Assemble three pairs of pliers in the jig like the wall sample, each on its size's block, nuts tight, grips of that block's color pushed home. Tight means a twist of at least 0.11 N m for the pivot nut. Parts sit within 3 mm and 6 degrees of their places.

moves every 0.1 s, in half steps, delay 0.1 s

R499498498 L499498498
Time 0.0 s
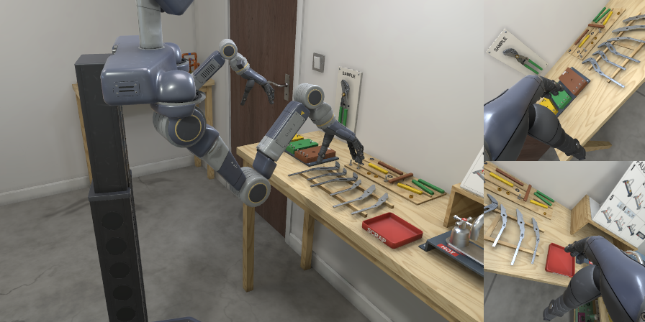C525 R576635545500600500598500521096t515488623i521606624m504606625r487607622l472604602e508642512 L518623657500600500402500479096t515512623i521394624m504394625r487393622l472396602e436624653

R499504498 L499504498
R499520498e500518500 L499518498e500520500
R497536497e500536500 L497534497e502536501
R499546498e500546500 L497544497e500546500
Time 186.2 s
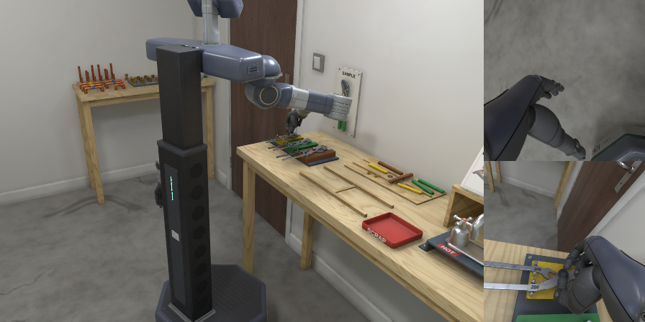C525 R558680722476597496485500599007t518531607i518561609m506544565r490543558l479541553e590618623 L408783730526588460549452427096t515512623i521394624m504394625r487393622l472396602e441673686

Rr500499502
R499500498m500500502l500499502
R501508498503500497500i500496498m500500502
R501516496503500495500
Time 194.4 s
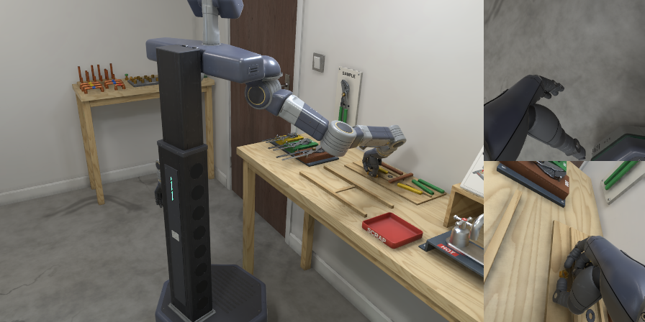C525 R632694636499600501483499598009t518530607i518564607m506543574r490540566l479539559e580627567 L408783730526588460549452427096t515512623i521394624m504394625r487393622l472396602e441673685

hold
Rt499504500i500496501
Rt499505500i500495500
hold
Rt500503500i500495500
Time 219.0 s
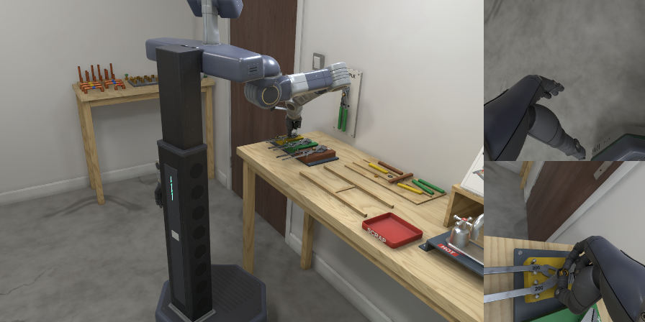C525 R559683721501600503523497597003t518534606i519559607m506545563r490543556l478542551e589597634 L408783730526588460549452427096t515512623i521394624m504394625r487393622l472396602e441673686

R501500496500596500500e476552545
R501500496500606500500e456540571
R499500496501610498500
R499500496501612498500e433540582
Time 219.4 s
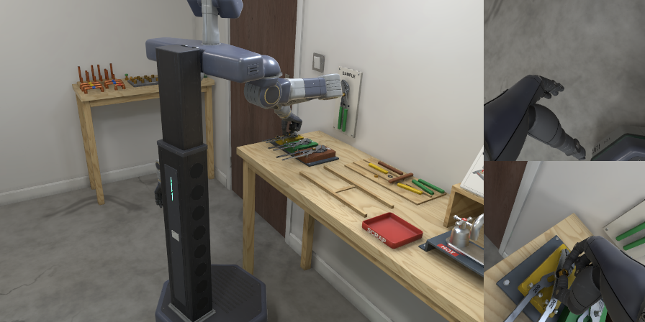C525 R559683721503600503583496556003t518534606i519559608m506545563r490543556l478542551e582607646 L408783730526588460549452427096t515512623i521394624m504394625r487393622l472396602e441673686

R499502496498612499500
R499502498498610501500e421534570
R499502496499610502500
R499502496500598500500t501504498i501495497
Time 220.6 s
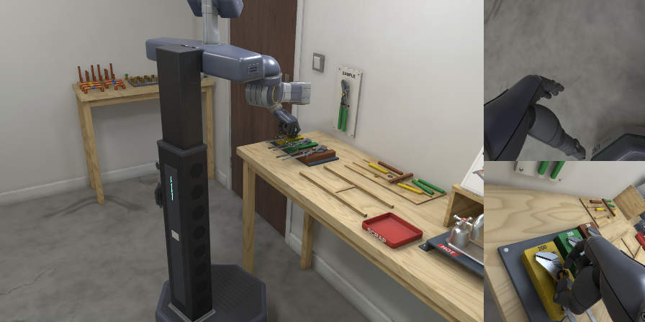C525 R559684720504600498588495454010t517529606i519563608m506545563r490543556l478542551e560616664 L408783730526588460549452427096t515512623i521394624m504394625r487393622l472396602e441673686

R501498498499444502500t500501500i499501500m500499504r500498504l501498502e542482476
R503498497502408501500m500498507r500499503l500499503
R503498495502392501500i499501500m500499508r500498507l501498506e577470442
R503498497500390500500m500499507l500499503e572460438
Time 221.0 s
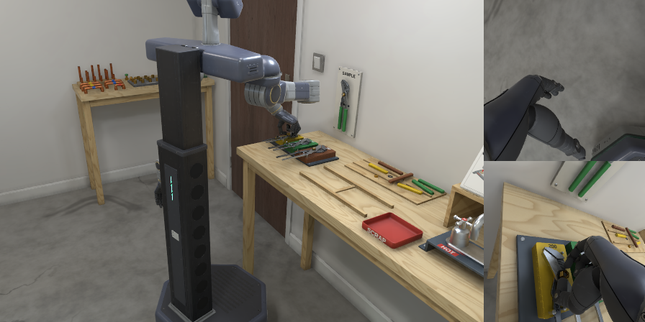C525 R559684721504600501599496510009t518530606i518564608m506543569r490541560l478541554e573612655 L408783730526588460549452427096t515512623i521394624m504394625r487393622l472396602e441673685

R502498499500390500500m500500504r500499505
R500498500500390500500t500500501r500500502l500500502e564466422
R499498502502390501500r500500502l501499502e556462420
R500498500501394502500m500500501l501499503
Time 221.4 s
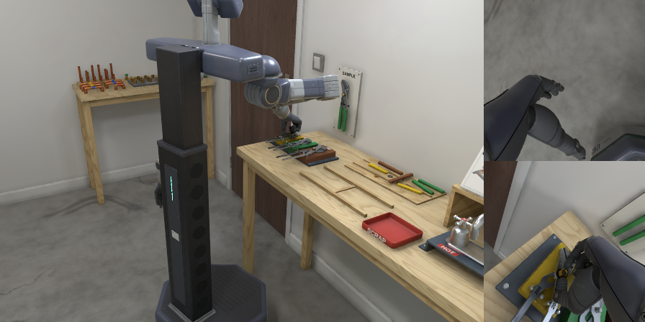C525 R559684721503600503559496580009t518530607i518564608m506543573r490541564l478540557e586603640 L408783730526588460549452428096t515512623i521394624m504394625r487393622l472396602e441673686

R500498500499410502500l500500502e529460452
R499496502502426501500m500500501r500500501e509450480
R499498502501434502500l500500501
R499496502501446502500e491448510
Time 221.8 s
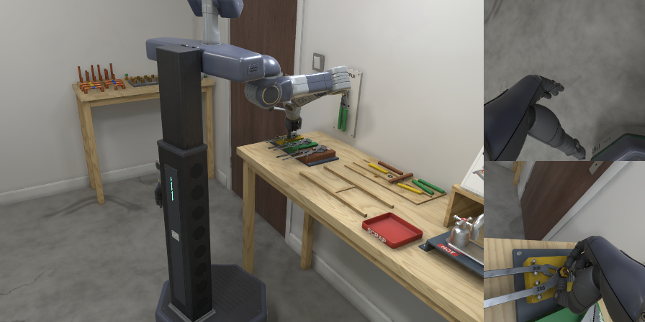C525 R559684721500600503503497600009t518530607i518564608m506543574r490540566l478539559e589592634 L408783730526588460549452428096t515512623i521394624m504394625r487393622l472396602e440672686

R501494504502460501500e495478505
R501496502502466499500m500500501
R500498500502466501500e518558470
R499500498500466500500e518586463
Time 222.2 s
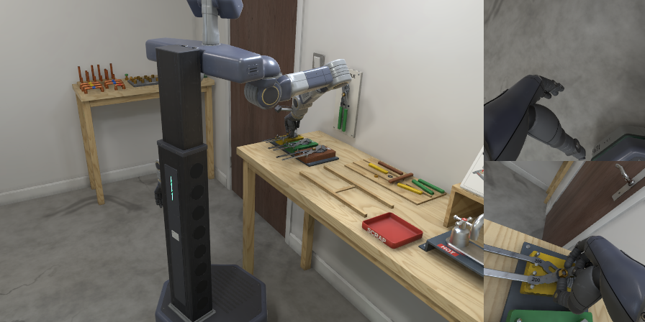C525 R559683722499600504475496597009t518530607i518564608m506543574r490540566l478539560e590594631 L408783730526588460549452427096t515512623i521394624m504394625r487393622l472396602e441673685

R499500498500466500500 Le499500502
R499500498500458500500e499592479
R498498499500440500500e486606490
R500496500501428498500e469600515
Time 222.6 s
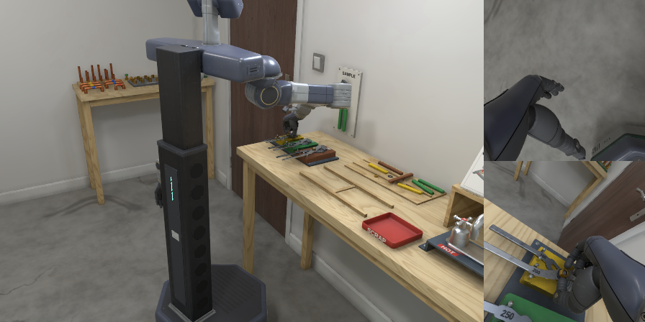C525 R559683722497600503439496579009t518530607i518564608m506543574r490540566l478539560e590615626 L408783730526588460549452427096t515512623i521394624m504394625r487393622l472396602e441673686

R499502498501416498500t500505500i501495500
R497504495500400500500
R494498498499416502500i501495500
R496496499500458500500t500502499i500501499
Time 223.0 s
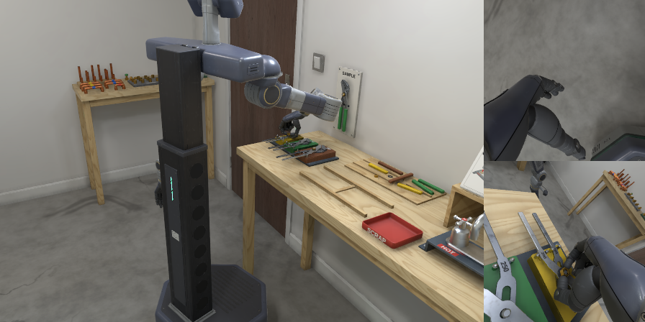C525 R558684722496600501406496534003t518534607i518560608m506543574r490540566l478539560e581622641 L408783730526588460549452428096t515512623i521394624m504394625r487393622l472396602e441673686

Rt500499498i500498498
Rt500502497i500495497m500500497r500500498l501500498
R501498496500500500500t500505496i501492496r500500497
Rt501506497i501493497m500500497l501500497
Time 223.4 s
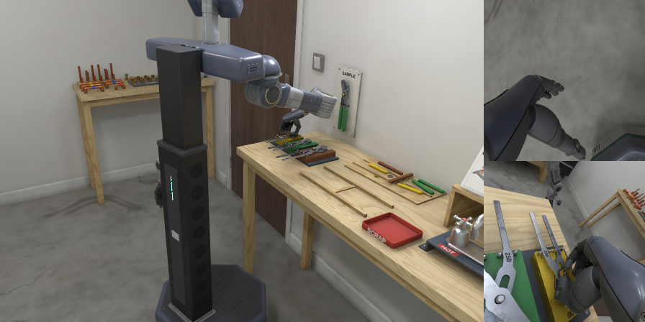C525 R558684722496600501404496529003t517534605i518559607m507543572r490540564l479539558e580622642 L408783730526588460549452427096t515512623i521394624m504394625r487393622l472396602e441673686

R501498498t501507497i501493497m500500497r500500497l501500497
Rm500500497r500500497
Ri501492497m500500497l500500498
R501500496501524498500m500500497r500500497l500500498
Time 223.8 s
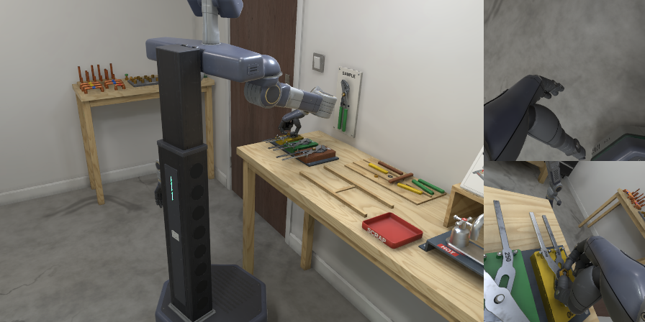C525 R558683722496600501404496529002t518534606i518559607m507543569r490540561l479539555e580622642 L408783730526588460549452427096t515512623i521394624m504394625r487393622l472396602e441673686

R503500497501568498500e538512427
R503500495500592500500m500500497r500501497l500501498
R503498495502588501500e534496426
R503500497502580501500m500500497r500501498l500501498
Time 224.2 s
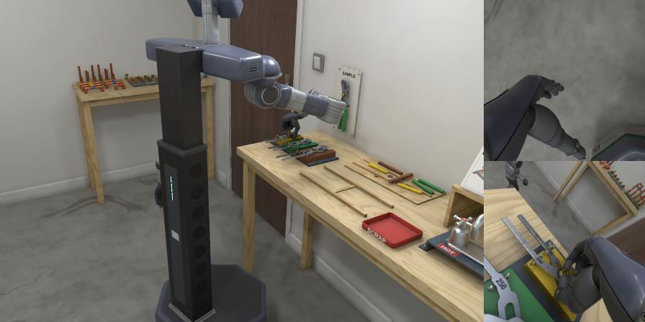C525 R559683722498600502435497576002t518534606i518559608m507543565r490541558l479540553e588623627 L408783730526588460549452427096t515512623i521394624m504394625r487393622l472396602e441673686

R503500497500572500500e522462471
R501500496500564500500
R501500496500560500500t500506497m500501499r499501499l500501499e508478494
R501500496500560500500
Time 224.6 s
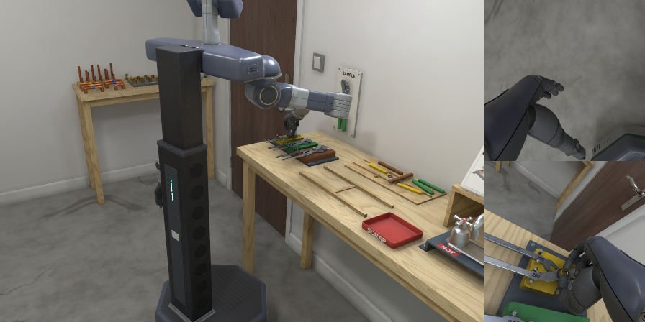C525 R559684722499600503479497598002t518534606i518559608m507544563r490541557l479540551e591616623 L408783730526588460549452427096t515512623i521394624m504394625r487393622l472396602e441673686

R499500496500564500500
R499500496500570500500
R501500496500576500500
R501500496500588500500e468544543
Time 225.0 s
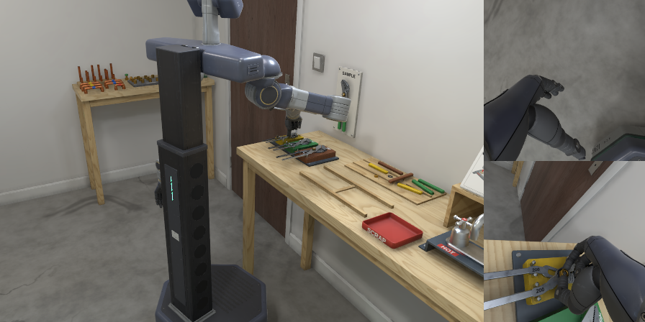C525 R559684721501600503529497595003t518534606i518559608m507544563r490542556l478541551e588622625 L408783730526588460549452427096t515512623i521394624m504394625r487393622l472396602e441673686

R501500496501602498500
R501500496501608498500e445532585
R499500496500610500500
R499500498500610500500e425518590
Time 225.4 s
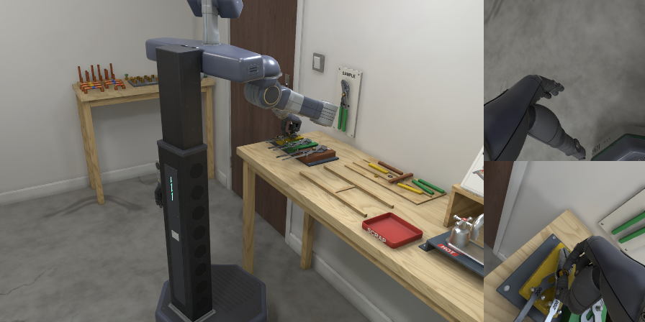C525 R559684721503600502593496538003t517534606i518559608m507544563r490542556l478541551e577630641 L408783730526588460549452427096t515512623i521394624m504394625r487393622l472396602e441673685

R499500498498610499500
R499500496498610499500t501506498i502492495m500501500r500501499l500501500e417502579
R499502496498606499500t501505498i501493496
R499500496500570500500t500502499i500497498l501500500
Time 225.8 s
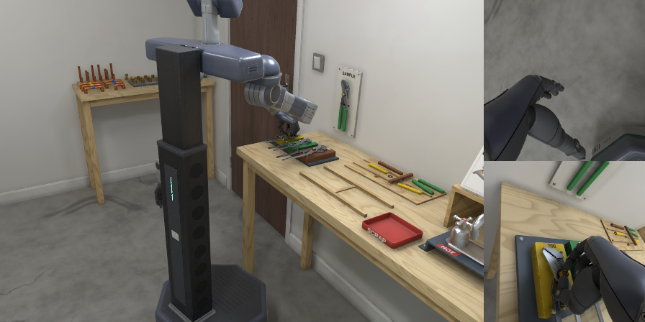C525 R559684720504600499595496469003t517534606i518558608m507545563r490543556l478542551e560631658 L408783730526588460549452427096t515512623i521394624m504394625r487393622l472396602e441673686

R499500496500526500500t500499500i500501501m500499500r500499501l500499500
Rt500498499i500502500
Rt500496500i500504500
Rt500496500i499504500
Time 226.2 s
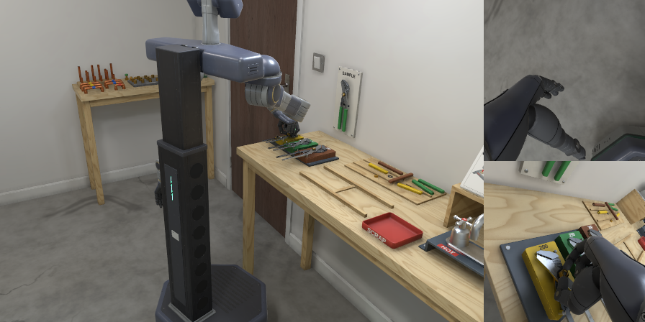C525 R559684720504600498591496458006t517531606i518560608m507544563r490542557l478541551e558631660 L408783730526588460549452427096t515512623i521394624m504394625r487393622l472396602e441673686

hold
hold
R501498498500496500500t500501500i500502500m500499504r500500502l500500502
R501498498500460500500m500499507r500499506l501499503
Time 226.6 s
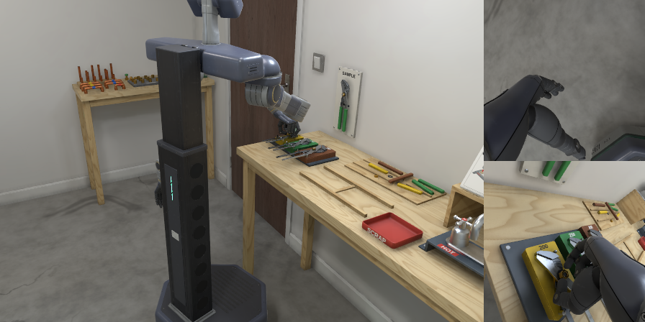C525 R559684720504600498591496459010t517529606i518564608m507544564r490542557l478541551e558631659 L408783730526588460549452427096t515512623i521394624m504394625r487393622l472396602e441673686

R502498499500416500500i500501499m500499507l501499506e565502449
R503500497501396502500m500500506r500499503l501499505
R503498497499392502500m500501505r500500502e581492422
R501498498500390500500r500500502l500500502e577482419
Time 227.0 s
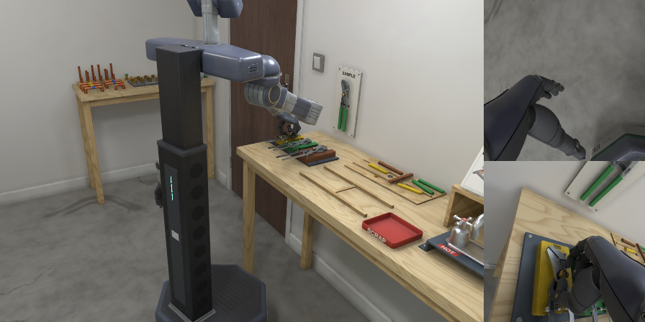C525 R559684721504600501592496538009t517530606i518565608m507543573r490540563l478540557e573631646 L408783730526588460549452427096t515512623i521394624m504394625r487393622l472396602e441673686

R500498500502390501500
R500500500502392501500r500500502e563474411
R500498500502394501500r500500502l501500501
R500498500499404502500e540456442
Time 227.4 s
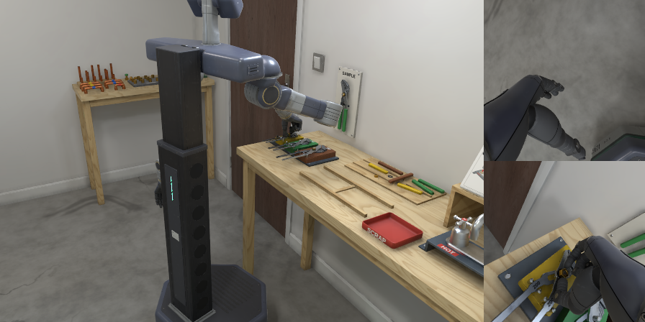C525 R559684721502600503545496589010t517530606i518565608m507544574r490540565l478540558e586625628 L408783730526588460549452427096t515512623i521394624m504394625r487393622l472396602e441673686

R499498502499418502500e530440471
R501496502501426502500l500499501
R503496503501434502500
R503496503502442501500
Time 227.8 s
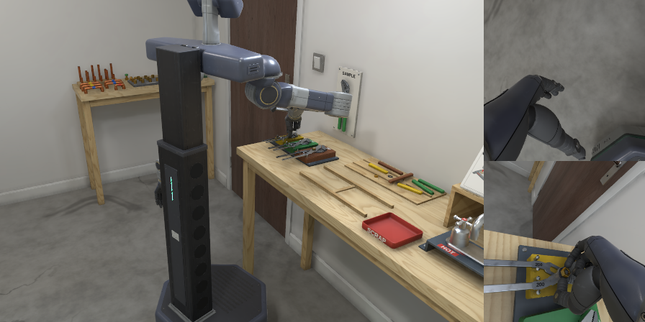C525 R559684721500600503485497599010t517530606i518565608m507544574r490540566l479539560e591614623 L408783730526588460549452427096t515512623i521394624m504394625r487393622l472396602e441673686

R501496502502446501500
R499496502502444501500
R498498501502436501500
R498498501500430500500e471564525
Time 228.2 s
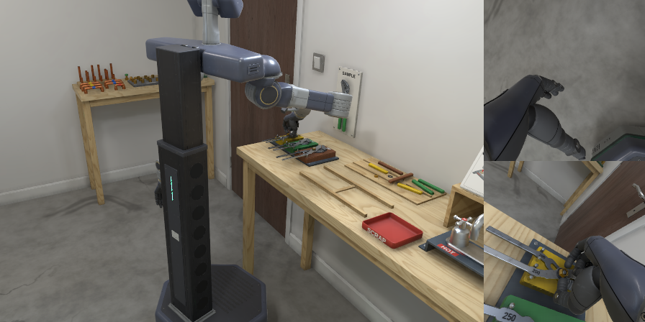C525 R559684722498600503449496586010t517530606i518565608m507544574r490540566l478539560e590619624 L408783730526588460549452427096t515512623i521394624m504394625r487393622l472396602e441673686

R498498499500424500500t500504500i500496500e461560546
R497502497500410500500t500505500i500495500
R497500497500404500500i501495500
R496498499500436500500i500501500
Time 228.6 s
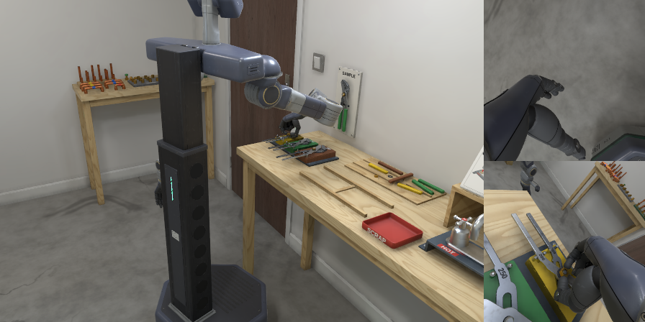C525 R558684722496600501406496533004t517534606i518561608m507544574r490540566l478539560e581625639 L408783730526588460549452427096t515512623i521394624m504394625r487393622l472396602e441673686

Rt500498500i500499500
Rt501501498i501496498m500500499r500500499l500501499
Rt501504497i501493497m500500497r500500497l501500497
R501498496t501507497i501492496
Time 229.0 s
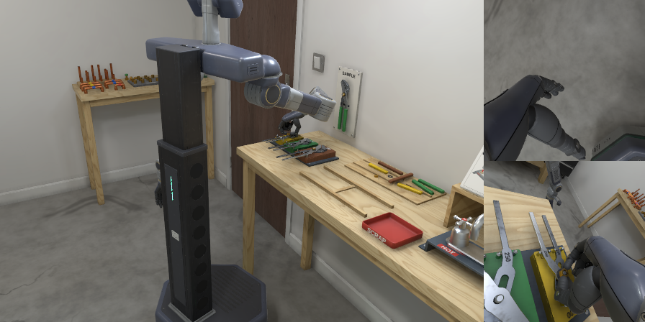C525 R558684722496600501404496529003t518533605i519559607m507544573r490540565l478539559e579624642 L408783730526588460549452427096t515512623i521394624m504394625r487393622l472396602e441673686

Rm500500497r500500497l501501497
R501500498501524498500i501493497m500500497r500500497l501501497
R503500497501568498500m500500497e536518427
R503500495502592501500t500507497i501492497m500500497r500500497l500500498
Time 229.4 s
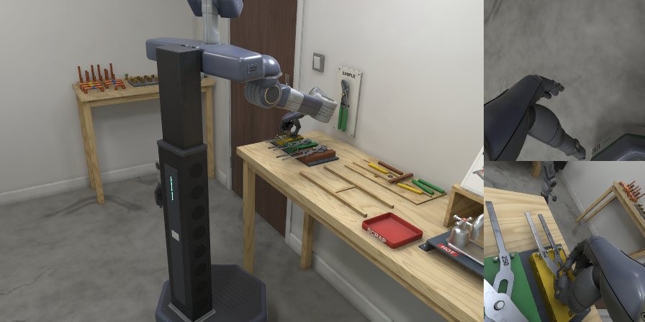C525 R558684722498600501414497550003t518534606i518559607m507544569r490540561l479540555e583626635 L408783730526588460549452427096t515512623i521394624m504394625r487393622l472396602e441673686

R503498495502588501500m500500497l500500498e531506423
R503500497500582500500m500500497r500501497l500500498
R501500496500576500500
R501500496502570501500t501506497m500500497r500501498l500501498
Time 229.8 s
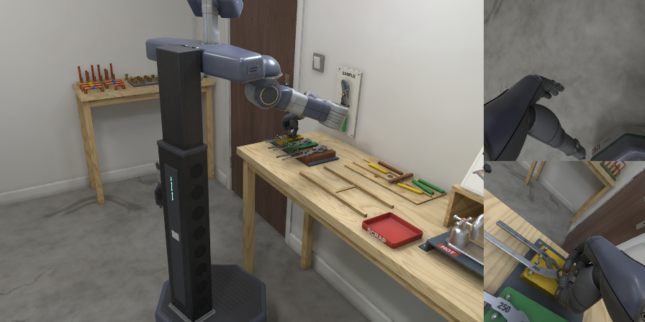C525 R559684722499600503459497591002t517534606i518559608m507544565r490541558l479540553e588625622 L408783730526588460549452428096t515512623i521394624m504394625r487393622l472396602e441673686

R501500496502566501500e504502486
R500502494500568500500
R499502496500574500500m500501499r499501499l500501499
R499500496500578500500
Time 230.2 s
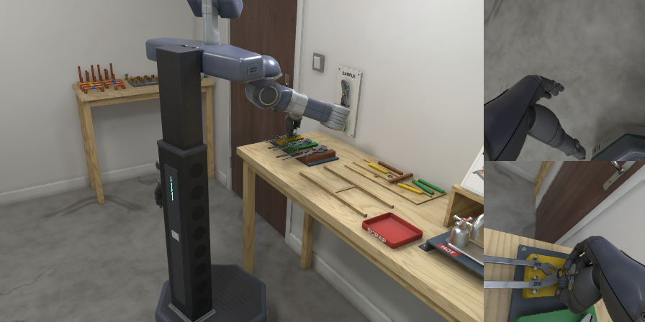C525 R559684721501600504510496599003t517534606i518559608m507544563r490541557l478541551e587628621 L408783730526588460549452427096t515512623i521394624m504394625r487393622l472396602e441673686

R499500496500588500500e467540539
R499500496500600500500
R499500496500608500500e446528581
R499502496498610499500
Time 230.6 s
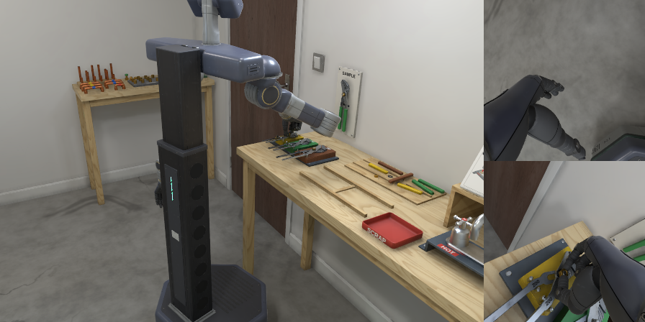C525 R559684721502600503572496569003t517534606i518559608m507545563r490542556l478542551e579636632 L408783730526588460549452427096t515512623i521394624m504394625r487393622l472396602e441673686

R499502498498610499500e429508597
R499502498498612499500
R499500498498612499500
R499502496498610499500r500501499e419484580
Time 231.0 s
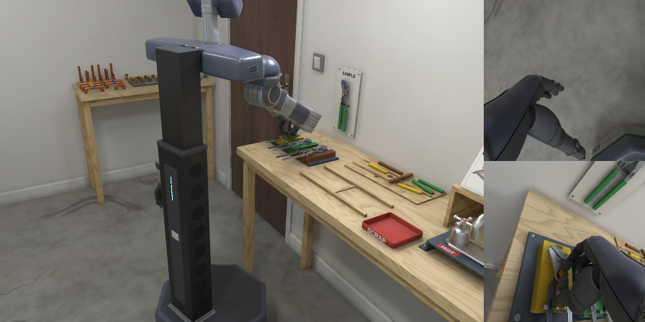C525 R559684721504600501600496494003t517534606i518559608m507545563r490542556l478542551e563638651 L408783730526588460549452427096t515512623i521394624m504394625r487393622l472396602e441673686

R499502496498582499500t501503499i501496498r500501500
R499500496498538501500t500499500i500501500r500499500
Rt500498500i500502500r500499500
R501500496499502502500t500497500i499503500
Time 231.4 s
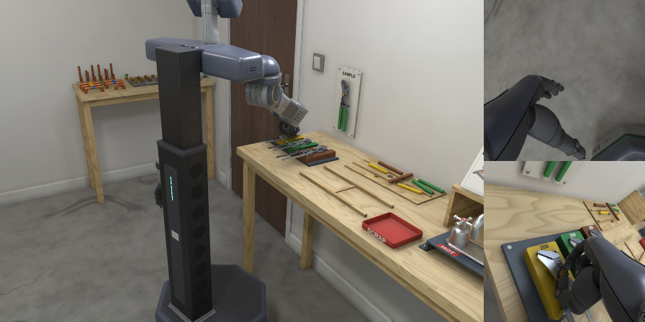C525 R559684720504600498591496458005t517532606i518560608m507545563r490542556l478542551e555635659 L408783730526588460549452427096t515512623i521394624m504394625r487393622l472396602e441673686

Rt500496500i499504500
hold
Rt500497500
Rt501500500i500502500m500499503r500499502l500499502
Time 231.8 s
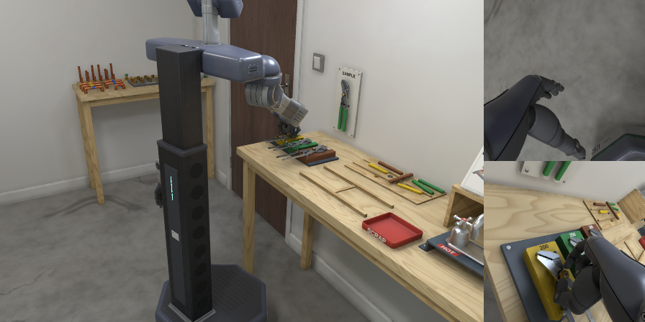C525 R559684721503600498591496458011t517528606i518564608m507545563r490542556l478542551e555635659 L408783730526588460549452427096t515512623i521394624m504394625r487393622l472396602e441673686

R501498496500470500500m500499506r500499506l500499503
R503498497500426500500m500500507r500499505l501497504
R503500497500398500500m500500506l501499505e574514431
R501500496500390500500i500500499m499500506r500500502
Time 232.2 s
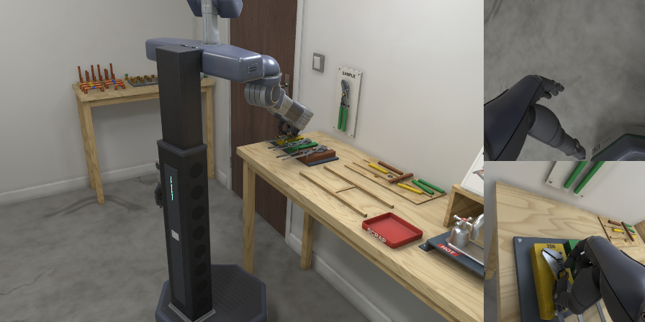C525 R559684721504600500600496503010t518529606i518565608m507544570r490540561l479539555e565638650 L408783730526588460549452427096t515512623i521394624m504394625r487393622l472396602e441673686

R501500498500388500500r500500502l500500503e577498413
R500498500500388500500r500500502
R500498500500390500500m500500501r500500502l500500502e565482410
R500498500501390502500r500500502
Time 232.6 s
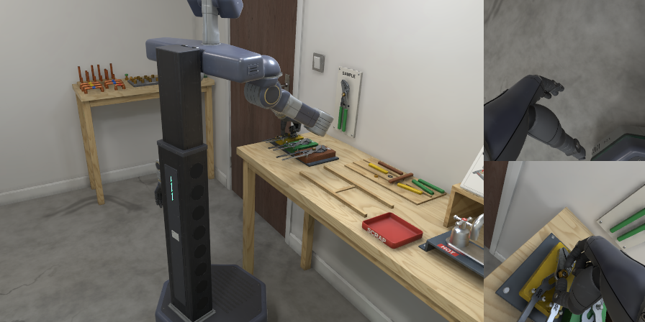C525 R559684721503600502565496576010t518529606i518565607m506544574r490540564l478539558e580636630 L408783730526588460549452427096t515512623i521394624m504394625r487393622l472396602e441673686

R500498500501398502500r500500502e546462436
R500498500501412502500i500499500l501500501
R502498501499420502500r500500501
R501496502501426502500
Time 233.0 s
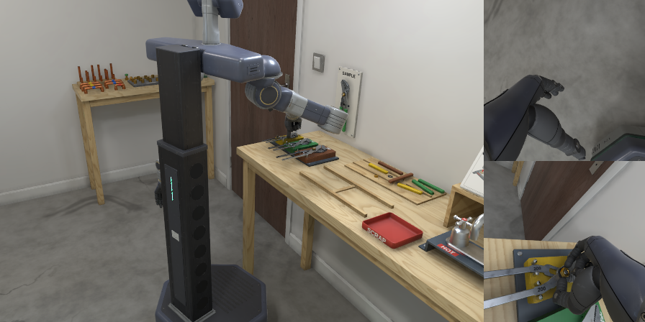C525 R559684721501600503500497600010t518529606i518565608m506544574r490540566l479539560e588627620 L408783730526588460549452427096t515512623i521394624m504394625r487393622l472396602e441673686

R501496502501432502500e513464507
R501496502502436501500
R501496502502434501500
R499498502500426500500
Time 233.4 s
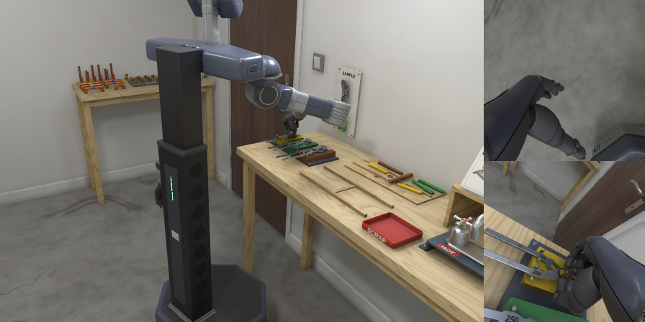C525 R559684721498600503453497588010t518529606i518564608m506544574r490540566l479539560e588624623 L408783730526588460549452427096t515512623i521394624m504394625r487393622l472396602e441673686

R498498501500420500500
R496498499500414500500t500505500i501495500
R496500499500404500500
R494498498502416501500i500495500
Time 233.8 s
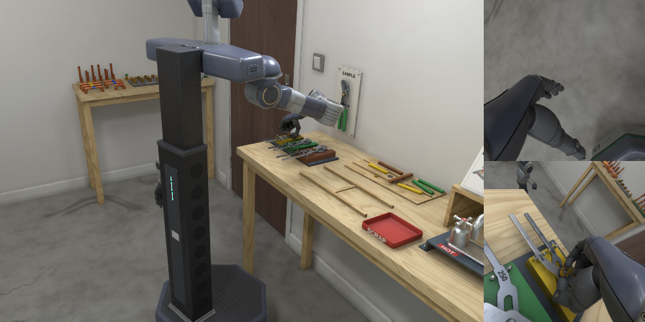C525 R559684722497600501409497541005t518532606i518561608m506544574r490540566l479539560e581625638 L408783730526588460549452427096t515512623i521394624m504394625r487393622l472396602e441673686

R497496497502454501500i500501500
Rt500498499i500499499
Rt500501498i501496498m500500498r500500498l500500498
Rt500504497i501493497m500500497r500500497
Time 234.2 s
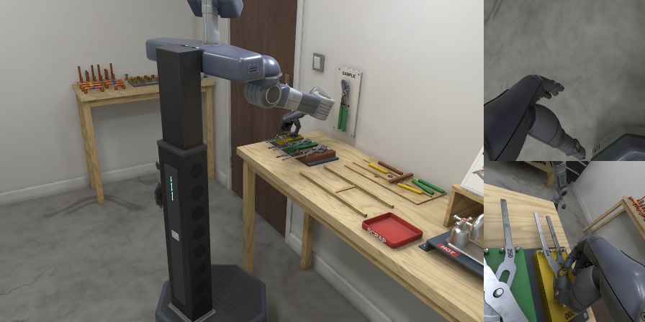C525 R558684722496600501403496522005t518532605i519560607m506544574r490540566l479539559e578624644 L408783730526588460549452427096t515512623i521394624m504394625r487393622l472396602e441673686

R501500498t500506498i501493497m500500497l501500497
Rt500506498i501493497m500500497r500500497
R501502498500500500500m500500497r500500497l501500497
Rt500507498i501492497m500500497
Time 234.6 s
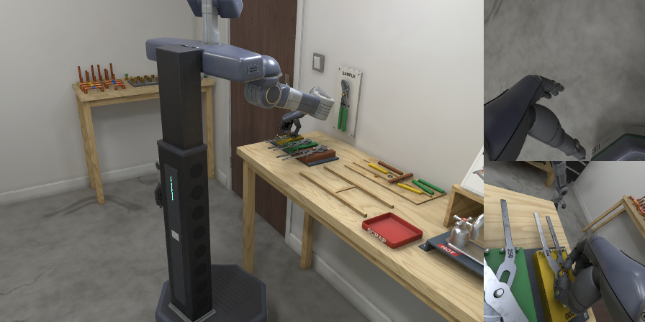C525 R558684722496600501403496522003t518534605i519559607m506544569r490540562l479539556e578624644 L408783730526588460549452427096t515512623i521394624m504394625r487393622l472396602e441673686

Rm500500497r500500497l500500498
Rm500500497r500501497l500500498
hold
R501504498500504500500m500500497r500501498l500501498
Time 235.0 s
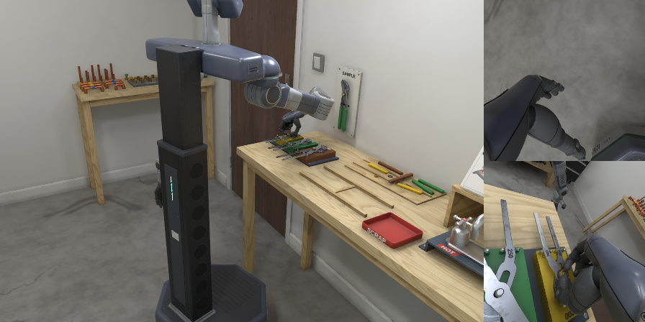C525 R558683722496600501403496522003t518534606i518559608m506544566r490541559l479540554e578624644 L408783730526588460549452427096t515512623i521394624m504394625r487393622l472396602e441673686

R502504499500540500500e525508459
R505506497500580500500
R503504495500594500500m500501498r500501499l500501499
R503504495500590500500e531506421
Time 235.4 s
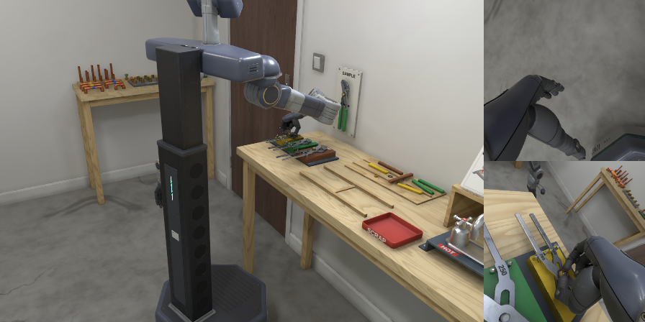C525 R559684722497600502423497564003t517534606i518559608m506544563r490541557l479541552e585627631 L408783730526588460549452427096t515512623i521394624m504394625r487393622l472396602e441673686

R503504497500584500500
R503504497502578501500t501506497r499501499l500501499
R501504496502572501500e512494472
R501504496500568500500
